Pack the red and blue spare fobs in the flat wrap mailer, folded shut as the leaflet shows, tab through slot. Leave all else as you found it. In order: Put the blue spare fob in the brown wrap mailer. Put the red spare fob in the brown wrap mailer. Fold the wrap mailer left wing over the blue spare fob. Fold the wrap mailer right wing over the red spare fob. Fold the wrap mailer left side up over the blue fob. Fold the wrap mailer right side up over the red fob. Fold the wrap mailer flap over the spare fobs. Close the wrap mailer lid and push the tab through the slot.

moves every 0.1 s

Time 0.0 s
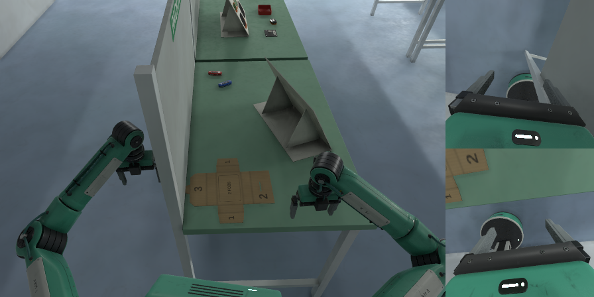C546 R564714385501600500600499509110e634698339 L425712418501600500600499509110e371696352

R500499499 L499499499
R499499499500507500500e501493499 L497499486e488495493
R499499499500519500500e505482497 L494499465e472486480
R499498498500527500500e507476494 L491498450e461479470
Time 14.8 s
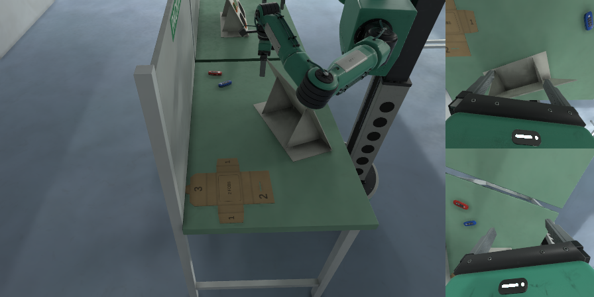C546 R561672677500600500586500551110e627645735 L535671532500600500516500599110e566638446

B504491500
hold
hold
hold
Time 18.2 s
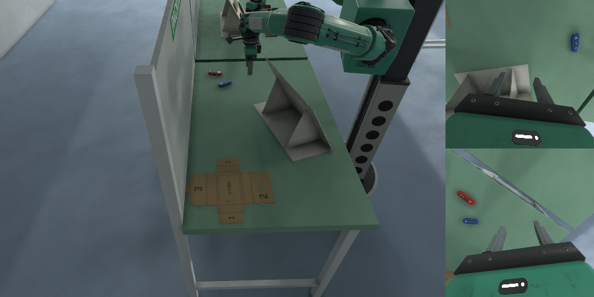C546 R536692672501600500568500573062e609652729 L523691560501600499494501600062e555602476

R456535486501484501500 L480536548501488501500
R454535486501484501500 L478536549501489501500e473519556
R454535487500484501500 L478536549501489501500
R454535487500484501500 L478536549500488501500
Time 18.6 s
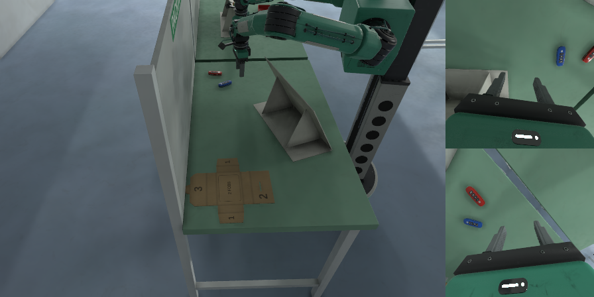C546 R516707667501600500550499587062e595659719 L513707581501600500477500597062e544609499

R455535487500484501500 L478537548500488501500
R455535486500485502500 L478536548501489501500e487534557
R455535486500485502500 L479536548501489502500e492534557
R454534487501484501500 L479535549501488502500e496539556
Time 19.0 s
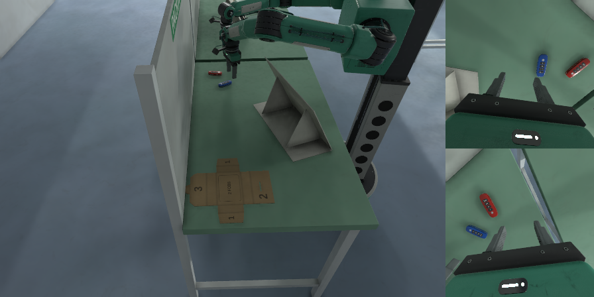C546 R496722662501600500529500596062e582664704 L504722601500600499461501592062e538623523

R454534487501484501500 L479536548501488501500e500545558
R458532487500485501500 L480533545500489501500
R474520492500491502500 L488520528500493501500
L496506510
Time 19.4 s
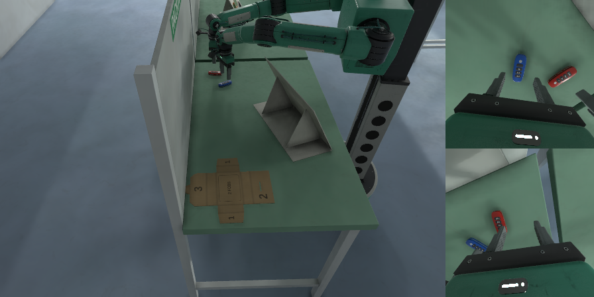C546 R482733658501600500513500599062e571667686 L497734617501600499450501586062e539639543

R501498499501499501500
hold
hold
hold
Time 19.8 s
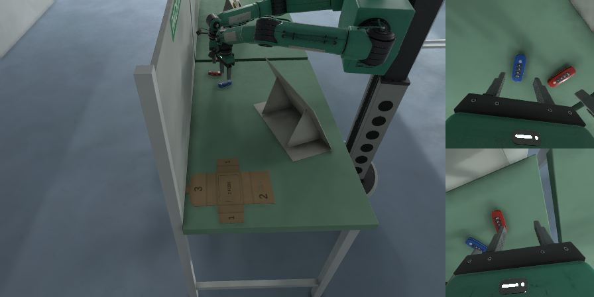C546 R482733658500600500512500599062e570667686 L497734617500600500450500587062e539639544

hold
L501499499
R501498499
hold
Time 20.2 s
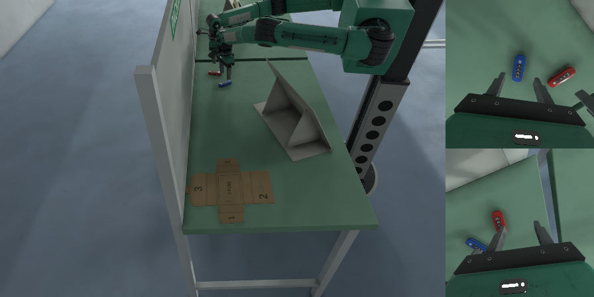C546 R482733658500600500512500599062e570667686 L497734617500600500450500587062e539639543

hold
hold
L500512495
L499524492
L499528493
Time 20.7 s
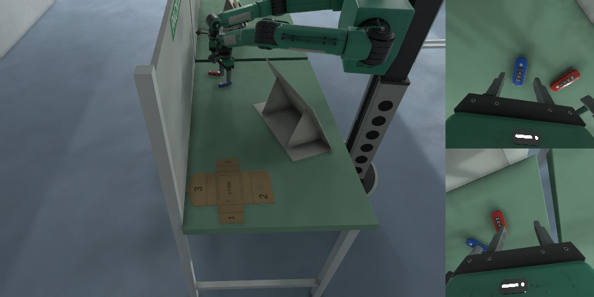C546 R482733658500600500512500599062e570667686 L496739615500600499450501587062e539643543

L499523496
L501516498
L501509499
Le502504506
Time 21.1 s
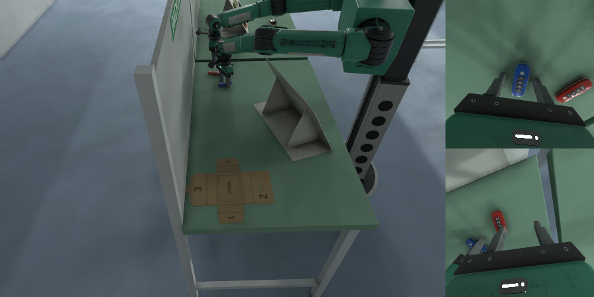C546 R482733658500600500512500599062e570667686 L496747614500600500450500587062e540648544

L501500499
hold
L501500499500499500460
L501500499500499500460
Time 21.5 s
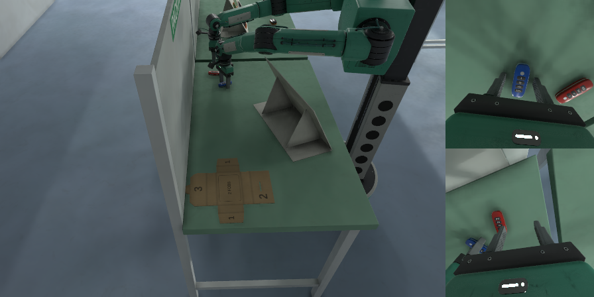C546 R482733658500600500512500599062e570667686 L496747615500600500449500586050e540648545

L501500499500500500468
hold
L502499498
hold
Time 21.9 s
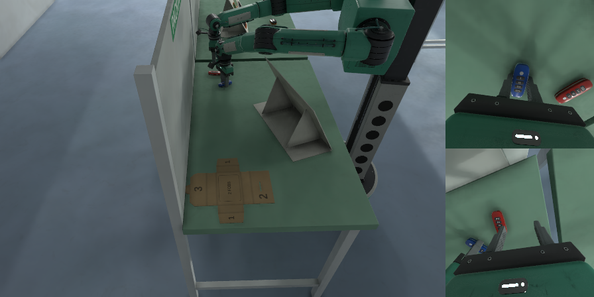C546 R482733658500600500512500599062e570667686 L496747615500600500449500586030e540648544

hold
hold
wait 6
L502487498
L502476495500501500500
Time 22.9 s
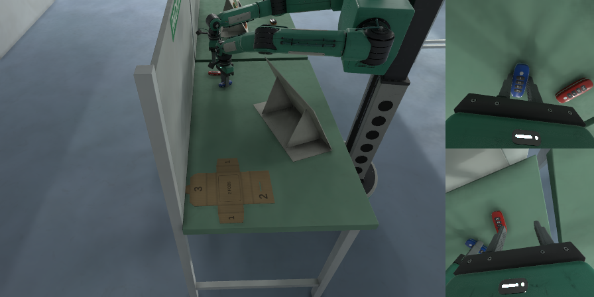C546 R482733658500600500512500599062e570667686 L496746614500600500449500586030e540646544

L500474489500508500500
R501499496 L499479482500515500500
R501505485 L499483476500521500500
R500510473 L499486472500523499500e496490477
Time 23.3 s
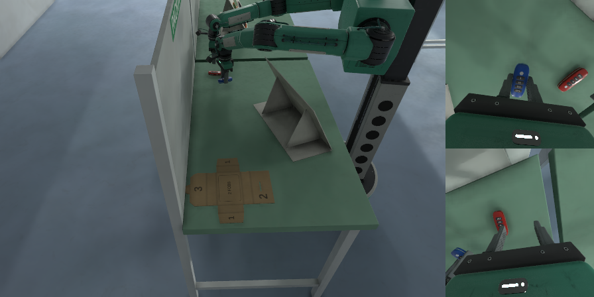C546 R482734656500600500512500599062e570667684 L496737608499600500467500594030e538639535

R500513467 L498486471500524499500
R500513468 L498486471500523500500
R500517478500501501500 L499486471500524500500
R501520489 L499486472500524500500
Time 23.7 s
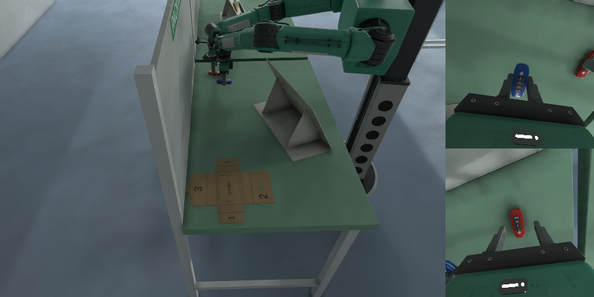C546 R481740644500600500512500599062e567671677 L495731596500600500502500600030e537634523

R501519497 L499487472499523500500e500494477
R502515500500500500460 L499488474499522499500e501494480
R502507500500500500460 L500491484500514499500
R501502499500500500467 L501496494
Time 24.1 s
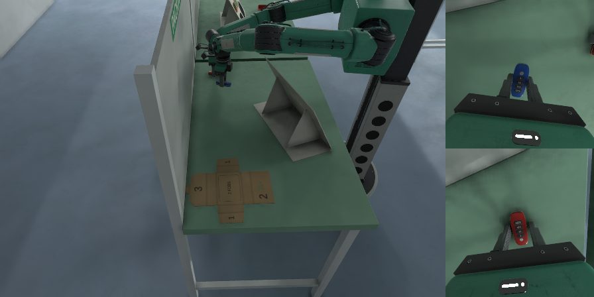C546 R481747643500600500513500599031e567674674 L494727586500600500531500595030e537631513

hold
R501499500
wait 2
L501499499
hold
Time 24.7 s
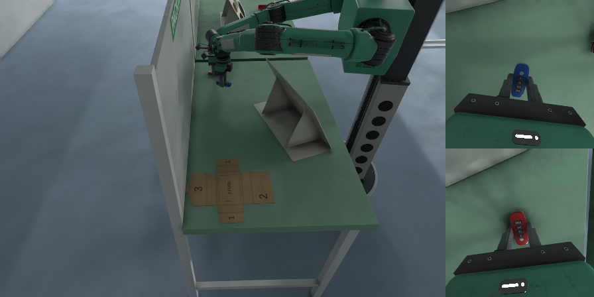C546 R481747643500600500513500599030e567674674 L494727586500600500531500595030e537631513

R502499500
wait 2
R502499500
hold
R502497500
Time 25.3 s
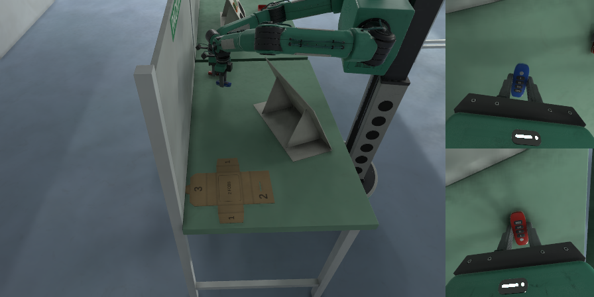C546 R481747643500600500513500599030e567674674 L494727586500600500531500595030e537631513

R503486500
R507474498
R519470493500503500500
R532474487500507500500
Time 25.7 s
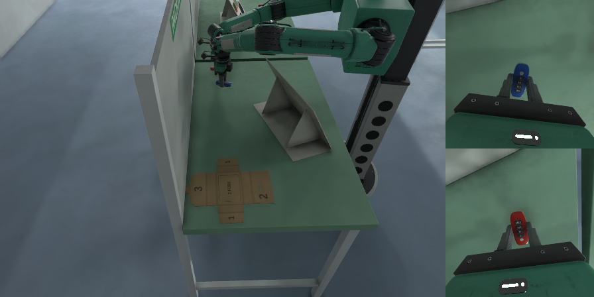C546 R486738641500600501516500599030e569671680 L494727586500600500531500595030e537631513

R541477483500508500500
R544477481499509499500
R545478481499509499500
R543480482500509499500
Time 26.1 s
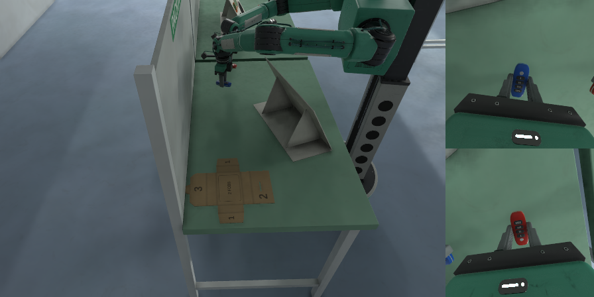C546 R504729633499600500528500596030e575669693 L494727586500600500531500595030e537631513

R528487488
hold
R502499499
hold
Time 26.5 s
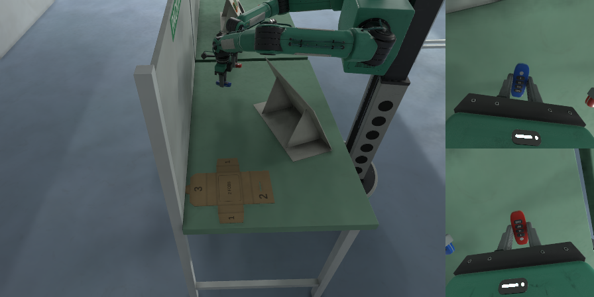C546 R509727631500600500531500595030e576669695 L494727586500600500531500595030e537631513

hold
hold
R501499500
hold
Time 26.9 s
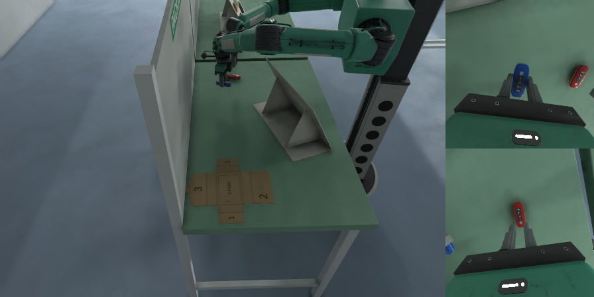C546 R509727631500600500531500595019e576669695 L494726586500600500531500595030e537631513

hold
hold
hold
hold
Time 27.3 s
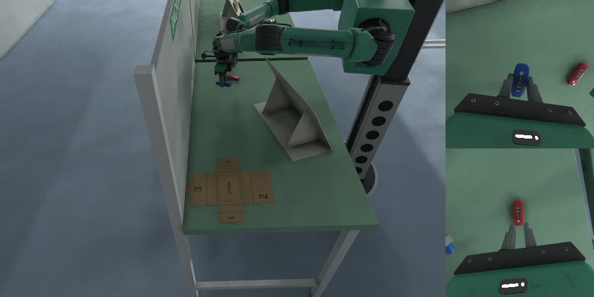C546 R509727631500600500531500595019e576669695 L494727586500600500531500595030e537631513

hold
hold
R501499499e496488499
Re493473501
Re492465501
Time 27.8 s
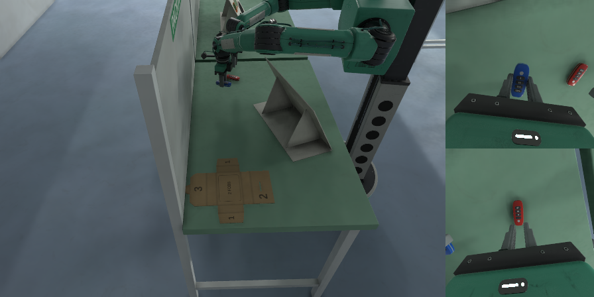C546 R509727631500600500531500595019e575664696 L494726586500600500531500595030e537631513

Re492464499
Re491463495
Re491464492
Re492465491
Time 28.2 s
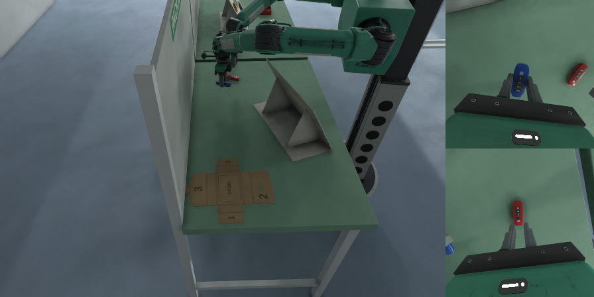C546 R509727631500600501531500595019e572648695 L494726586500600500531500595030e537631513

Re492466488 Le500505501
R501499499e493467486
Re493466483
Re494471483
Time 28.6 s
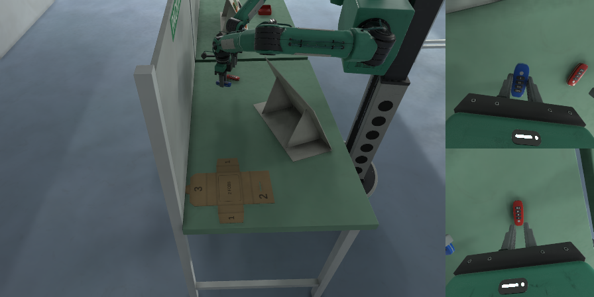C546 R509727631500600500531500595019e569632690 L494726586500600500531500595030e537631513

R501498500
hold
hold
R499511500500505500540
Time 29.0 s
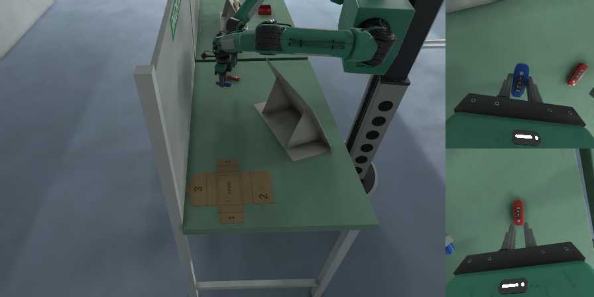C546 R509727631500600500531500595019e569628688 L494727586500600500531500595030e537631513

R497523500500509500500
R497529500500511500500e493519490
R497528501500510500500e493517489
R499527501500507500500
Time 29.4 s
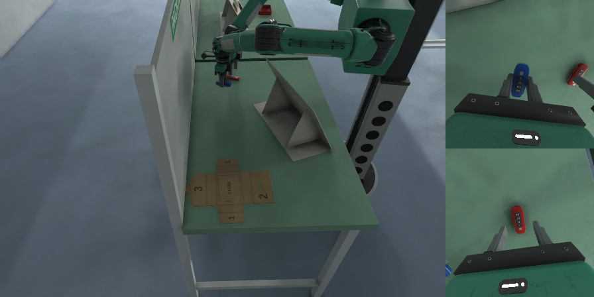C546 R507738632501600500545500590059e567634684 L494727586500600500531500595030e537631513

R500525500
R501520500
R500513500
R501506500
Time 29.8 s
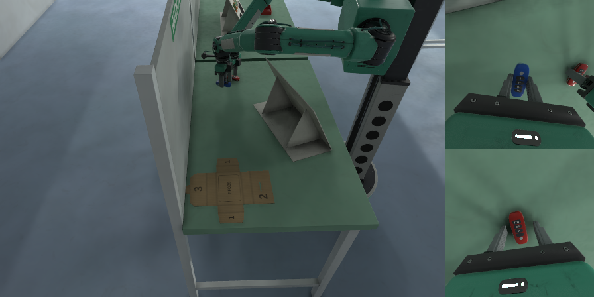C546 R507747632500600500547500588059e565640683 L494727586500600500531500595030e537631513

hold
hold
R501499500500501500460
hold
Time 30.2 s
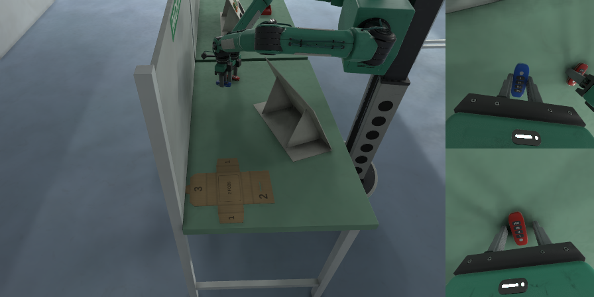C546 R507747632500600500547500588046e565641683 L494727586500600500531500595030e537631513

hold
R501499499
hold
hold
hold
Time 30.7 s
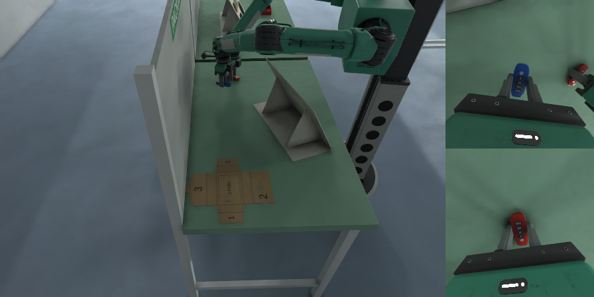C546 R507747632500600500548500588030e565641682 L494727586500600500531500595030e537631513

R501489500
R501478500500499500500
R502469499500496501500
R503467497500493500500
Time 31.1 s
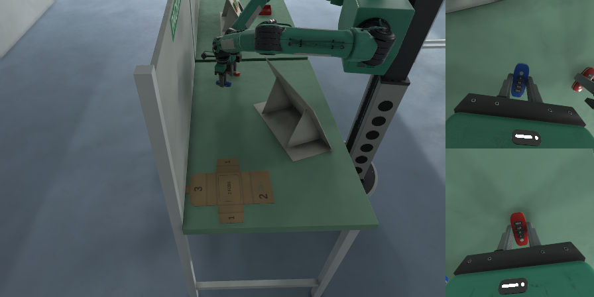C546 R507738631500600500544500590030e566636684 L494727586500600500531500595030e537631513

R503463496500489500500
R504464496500488500500
R503476498500492500500
hold
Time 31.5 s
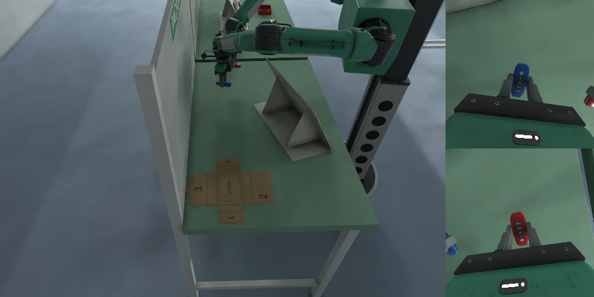C546 R508726630500600500532500595030e568629687 L494726586500600500531500595030e537631513

hold
hold
hold
hold
B500502501
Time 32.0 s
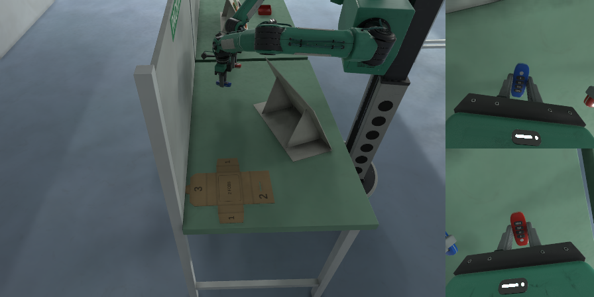C546 R508727630500600500532500595030e568629687 L494727586500600500531500595030e537631513

B500509505
B501520511
B501530517
B501540522
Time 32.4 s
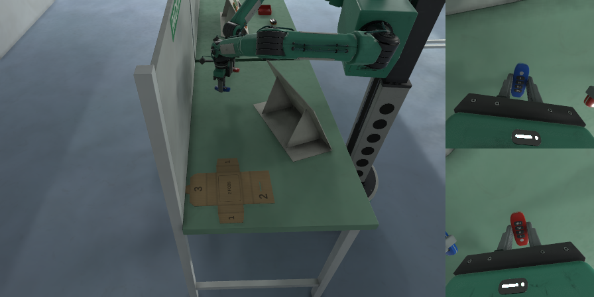C546 R504727615500600499528501596030e564629677 L492727570500600500528500596030e538631502

B500549527
B500556531
B500561534
B501565536
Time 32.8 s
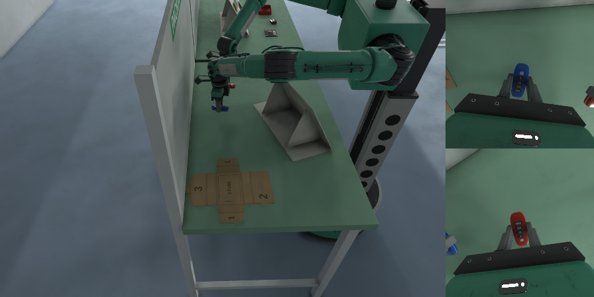C546 R498727576500600500519500598030e552629645 L490727530500600500519500598030e541631468

B501569539
B500570539
B500569539
B500567538
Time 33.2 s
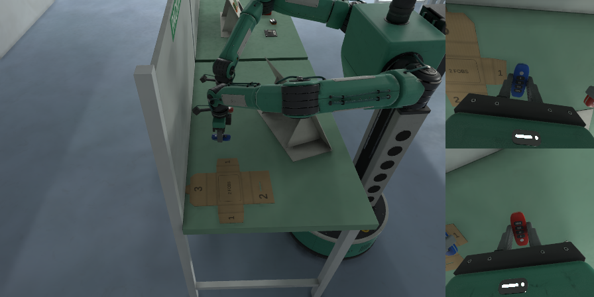C546 R495727528500600500508500600030e541629603 L492727481500600500507500600030e550631426

B500563535
B500557532
B501550528
B501541524
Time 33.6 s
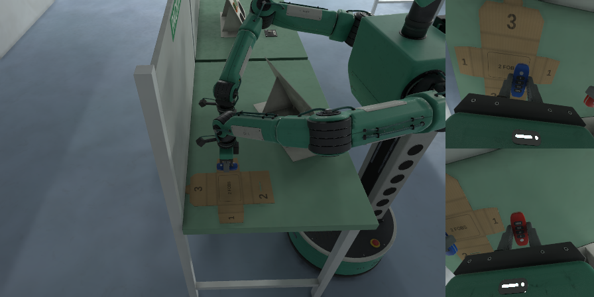C546 R496727489500600500499500600030e535629567 L498727443500600501498499600030e561631392

B501532518
B500522512
B500512506
hold
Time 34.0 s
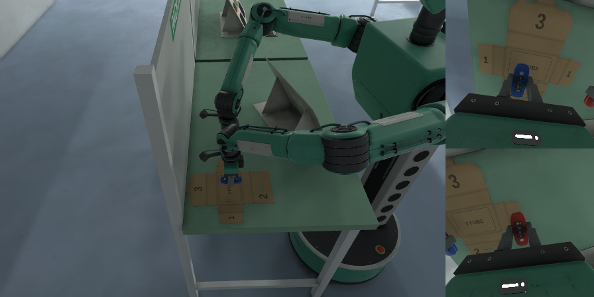C546 R498727476500600500496500600030e534629552 L501727430500600501495499600030e567631378

hold
hold
hold
hold
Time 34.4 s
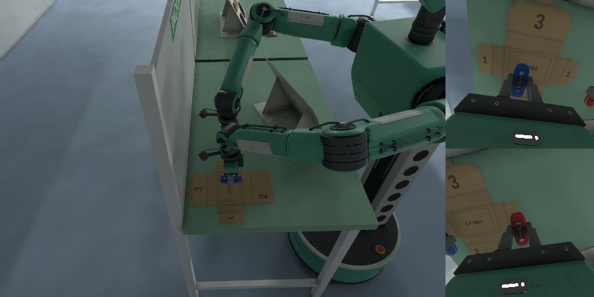C546 R498727477500600500496500600030e534629552 L500727431500600500495500600030e567631378

hold
hold
L501501500
R501502500 L501513500
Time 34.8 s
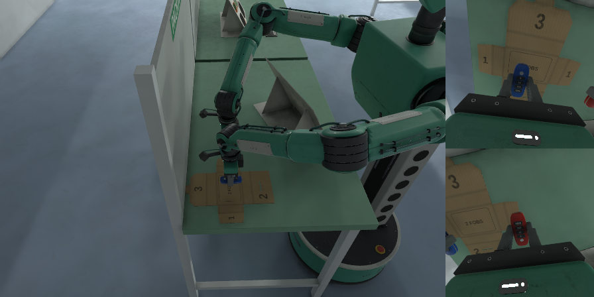C546 R498727477500600500496500600030e534629552 L500727430500600500495500600030e567631378

R501505500 L500525499
R501507500 L500532499
R500507500 L499531499e495522509
R501507500 L501526500
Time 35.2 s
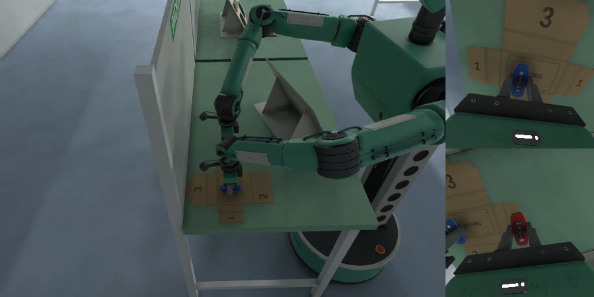C546 R497730477500600500496500600030e533631551 L500741430500600500495500600030e565639380

R501506500 L501518500
R501506500 L502513500
R501506500 L501508500500500500520
R501507500 L501504500
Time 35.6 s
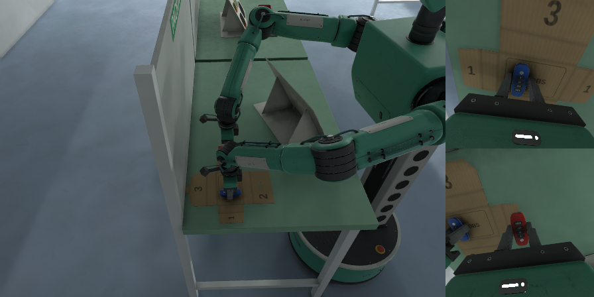C546 R498733477500600500496500600030e533633550 L500746430501600500495500600046e565644381

R501507500 L501499501
R501506500 L501488500
R501506497 L501479497500500501460
R502506480 L502482481500500501460e506488487
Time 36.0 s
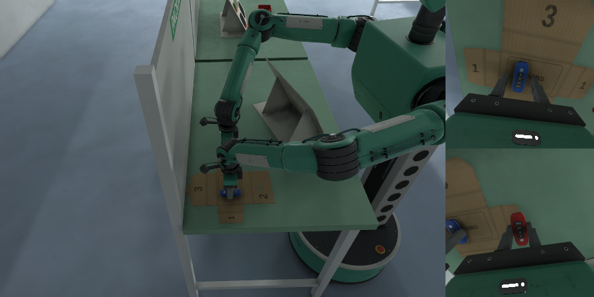C546 R497737476500600500496500600030e533635549 L500741429500600500495500600039e565642380

R503505461 L503491462500500500460e509493480
R504505450 L504500452500500499471
R504505449 L504506451
R504506451 L504512461
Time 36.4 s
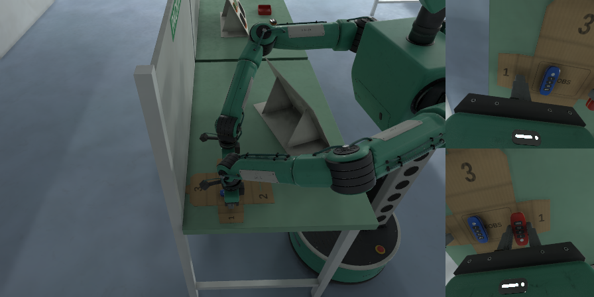C546 R498739455500600500496500600030e533640533 L501742410500600500495500600000e570640370

R504506456 L502515473
R503511473 L501514487
R501515491 L501511496
R500514501e502511493 L501505501
